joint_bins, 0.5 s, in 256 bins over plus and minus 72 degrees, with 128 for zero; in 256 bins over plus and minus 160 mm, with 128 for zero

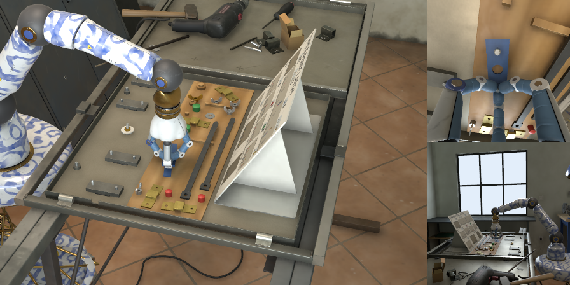R joints 12 28 8 81 -4 71 12, 565 -57 914, 0 0 -100, 96 -28 0, 4, tips 0 -12 130, 8 5 128, -8 4 129. Torso joints 393. Base. Camera 1014 -1362 2024, -20 77 -61, 97 26 1

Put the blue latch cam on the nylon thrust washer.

128 127 128 127 128 130 129 0 128 129 128 127 128 128 129 128 128 128 128 128 128
